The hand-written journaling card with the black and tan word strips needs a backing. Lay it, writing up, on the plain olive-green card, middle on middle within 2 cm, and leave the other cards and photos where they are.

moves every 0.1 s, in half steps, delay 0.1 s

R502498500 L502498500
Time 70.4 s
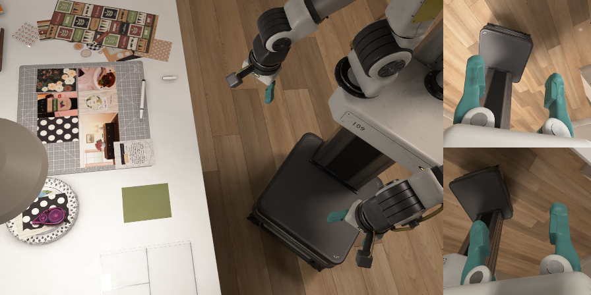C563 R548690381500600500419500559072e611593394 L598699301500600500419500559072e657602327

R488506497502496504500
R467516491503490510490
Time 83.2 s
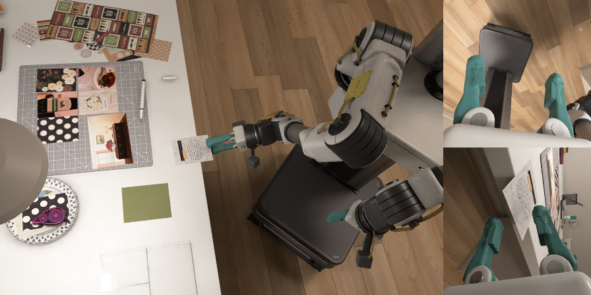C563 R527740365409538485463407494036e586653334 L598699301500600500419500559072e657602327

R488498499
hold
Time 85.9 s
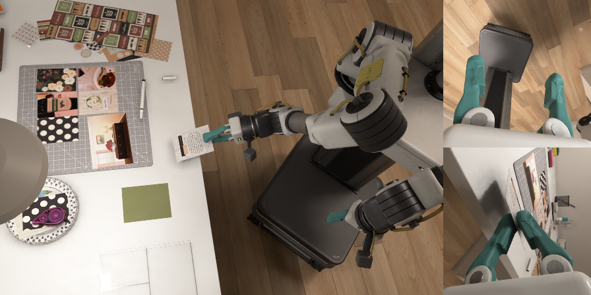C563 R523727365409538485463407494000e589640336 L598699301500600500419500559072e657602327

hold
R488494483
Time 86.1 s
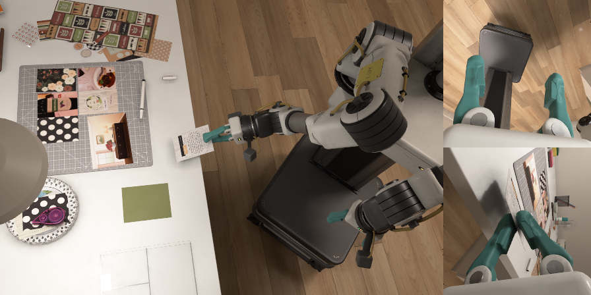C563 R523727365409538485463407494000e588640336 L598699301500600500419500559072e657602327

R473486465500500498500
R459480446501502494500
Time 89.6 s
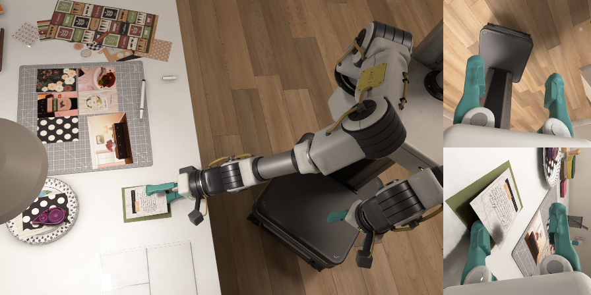C563 R495729327414550491450413494071e590643334 L598699301500600500419500559072e657602327

R502498502
hold
hold
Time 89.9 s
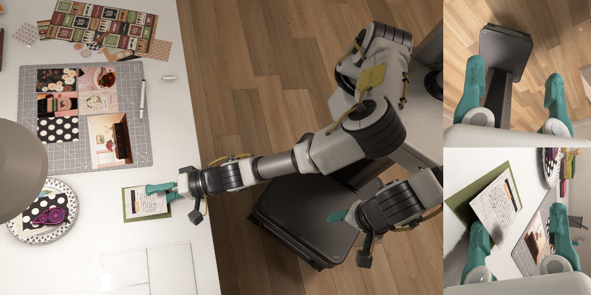C563 R495729327414550491450413494072e590643334 L598699301500600500419500559072e657602327

hold
R512498501
R520498502
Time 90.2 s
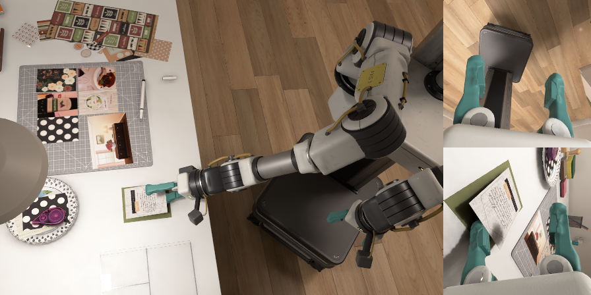C563 R495729327414550491450413494072e590643334 L598699301500600500419500559072e657602327

R530496503
R536492505e512480501
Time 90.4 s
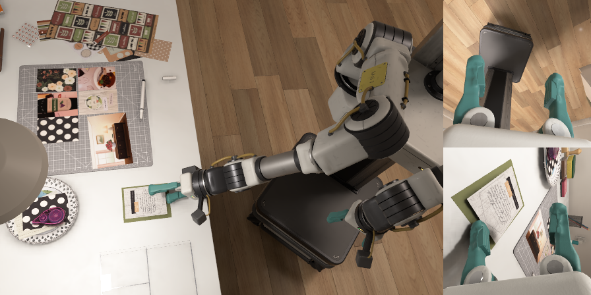C563 R497729327414550491450413494072e591643334 L598699301500600500419500559072e657602327

R544474504e522464504
R548452507e535448507
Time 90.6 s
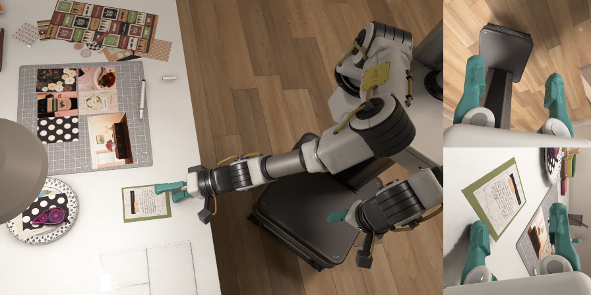C563 R501728328414550491450413494072e593641334 L598699301500600500419500559072e657602327

R552428507e551434513
R550412507e556426521
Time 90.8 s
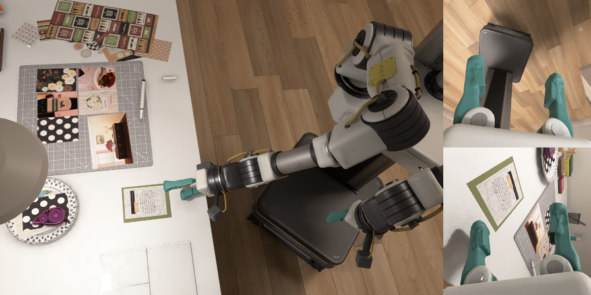C563 R507721329414550490450413494072e599632335 L598699301500600500419500559072e657602327

R542420504e552436525
R530440503500500500500e540454522
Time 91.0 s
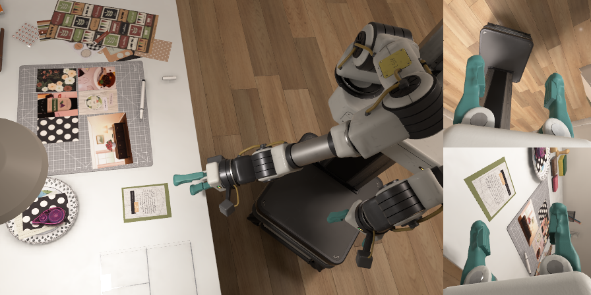C563 R512712329414550490450413494072e604624338 L598699301500600500419500559072e657602327

R516466504e523478512
Re510492503
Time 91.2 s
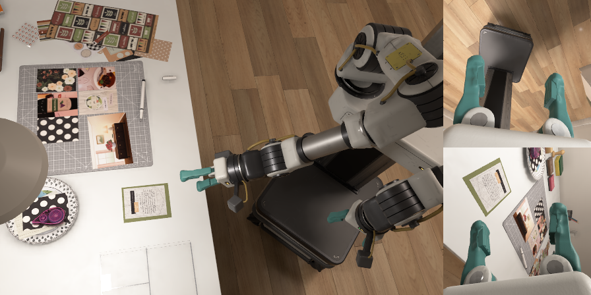C563 R514708329414550490450414494072e607621340 L598699301500600500419500559072e657602327

R500496502
hold
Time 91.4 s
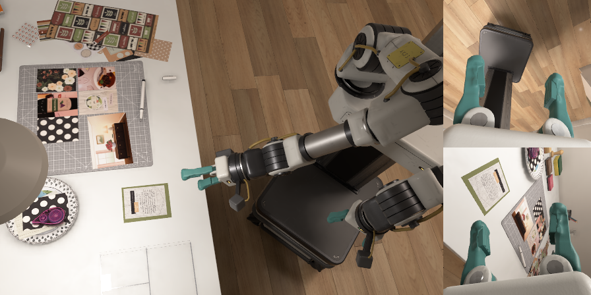C563 R513708329414550490450413494072e607621340 L598699301500600500419500559072e657602327

hold
R485506515500500498490
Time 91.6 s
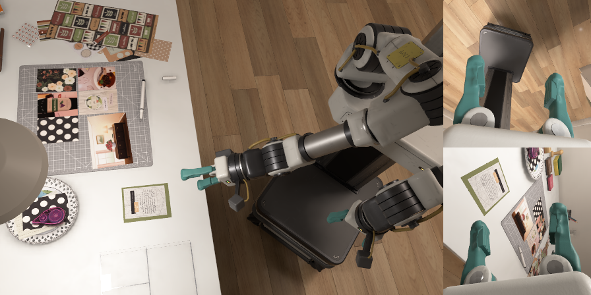C563 R513708329414550490450413494072e607621340 L598699301500600500419500559072e657602327

R463516531501500494480
R441524547501498490500
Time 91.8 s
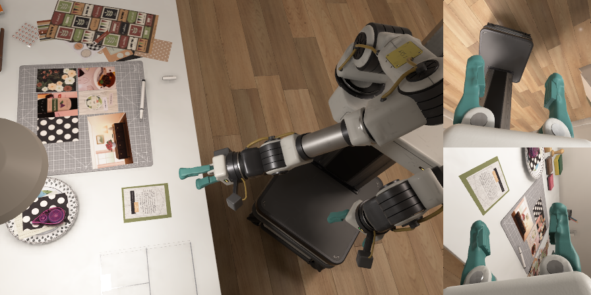C563 R510710332415552491449414494071e602621341 L598699301500600500419500559072e657602327

R430530556501498486470
R426530559501498486500
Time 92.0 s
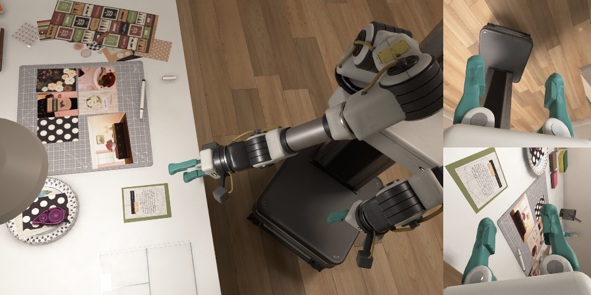C563 R505712336416554490446416493045e598622342 L598699301500600500419500559072e657602327

R426530559501498486490
R428530559501498486500
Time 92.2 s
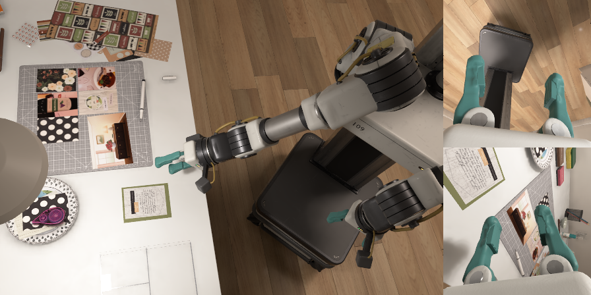C563 R495717343420559490441419492031e584623348 L598699301500600500419500559072e657602327

R428532559499498486489
R428530557499498486500
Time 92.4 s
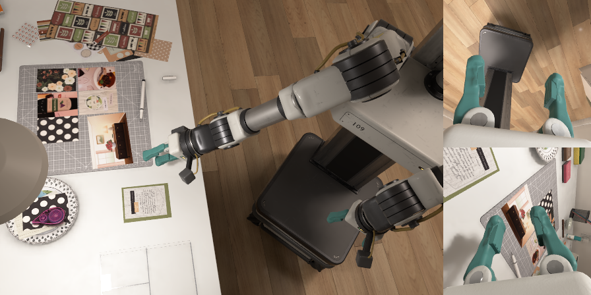C563 R487720349423563490437422492021e575625353 L598699301500600500419500559072e657602327

R430530558501498486490
R435528554501498486500
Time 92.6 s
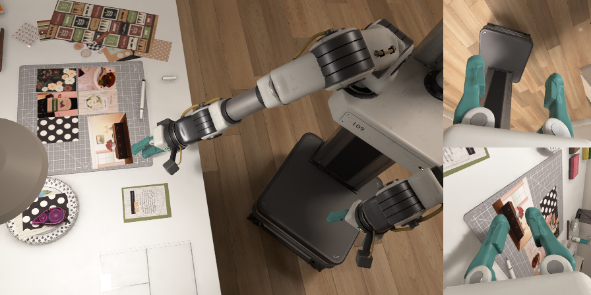C563 R481723353425566490435425491016e571626356 L598699301500600500419500559072e657602327

R437528550501498488489
R443528545501498490500
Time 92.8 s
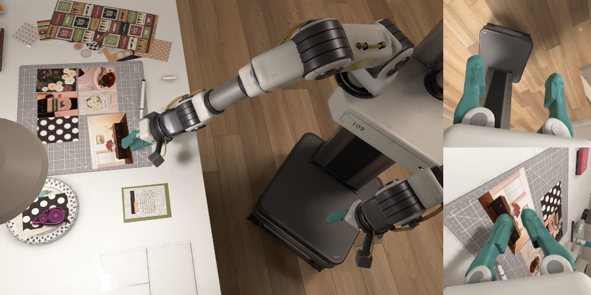C563 R473727359430570490430429490000e561631367 L598699301500600500419500559072e657602327

R450528541501498492500
R463530533501500492500
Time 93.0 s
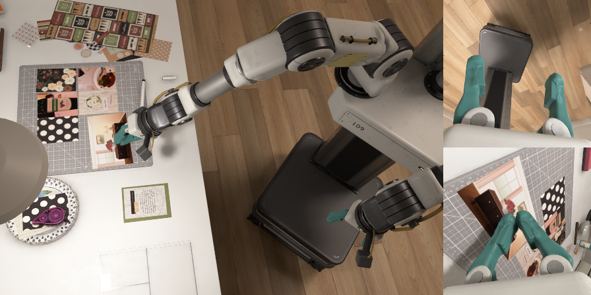C563 R468729362431572490429431490000e558633370 L598699301500600500419500559072e657602327

R476532522
R489530511
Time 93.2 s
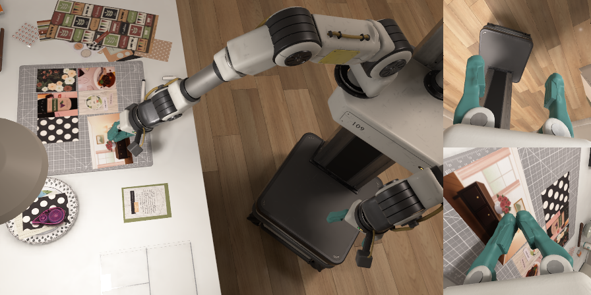C563 R464734366433574491427433490000e553639377 L598699301500600500419500559072e657602327

R498524504500498500500
R502512500
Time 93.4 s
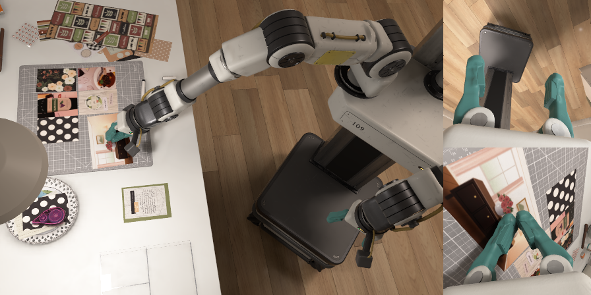C563 R463737367434574491427433489000e552642378 L598699301500600500419500559072e657602327

hold
hold
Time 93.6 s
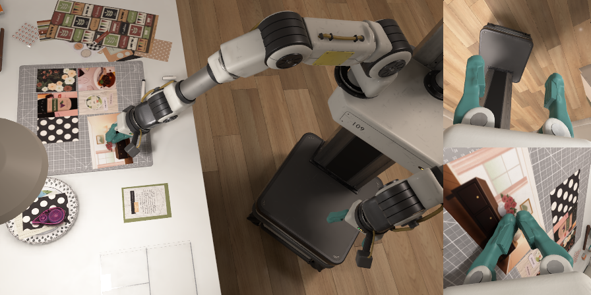C563 R463737367434574490427433489000e552642378 L598699301500600500419500559072e657602327

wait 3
R502496498
hold
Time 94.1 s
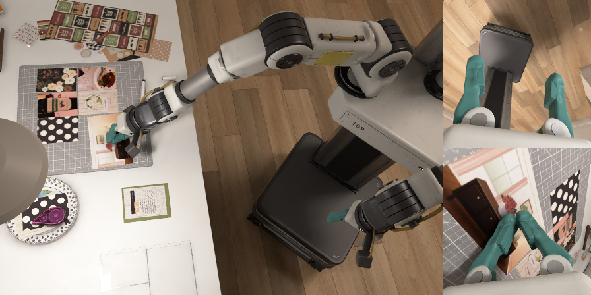C563 R463737366434574490427433489000e552642378 L598699301500600500419500559072e657602327

hold
hold
R502500500
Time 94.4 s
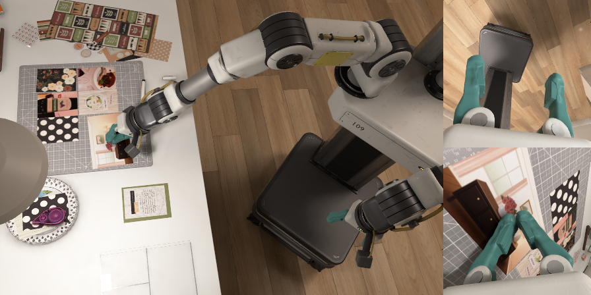C563 R463737366434574490427433489000e552642378 L598699301500600500419500559072e657602327

R502502500
R496502500
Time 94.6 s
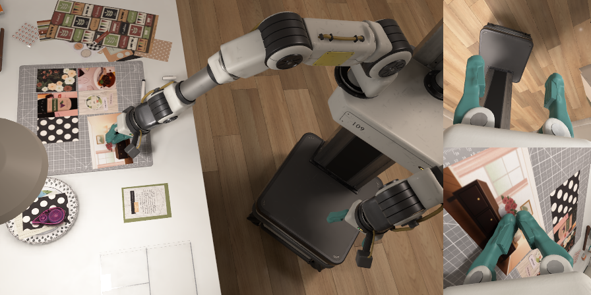C563 R463738366434574490427433489000e552642378 L598699301500600500419500559072e657602327

R490500499
R486498499
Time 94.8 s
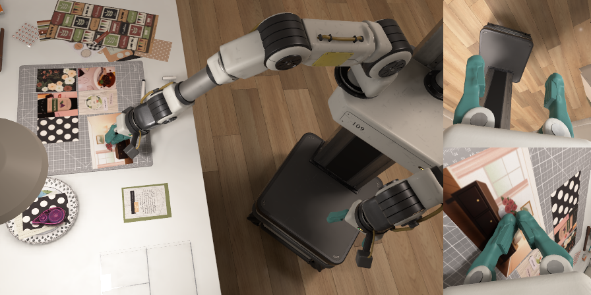C563 R462738366434574490427433489000e552643378 L598699301500600500419500559072e657602327

R486496501
R484496500
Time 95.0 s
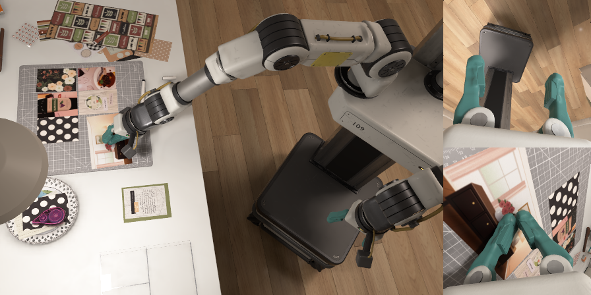C563 R461738366434574490427433489000e551645378 L598699301500600500419500559072e657602327

R484496500
R486496499
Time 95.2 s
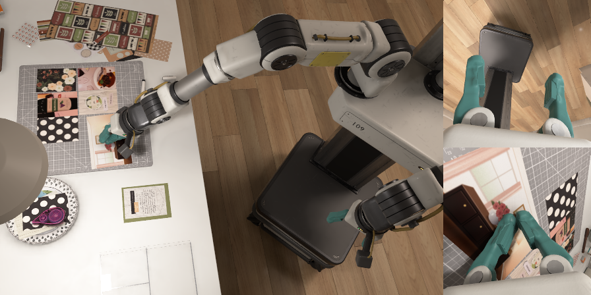C563 R458738366434574490427433489000e551647380 L598699301500600500419500559072e657602327

R488498501
R494498499
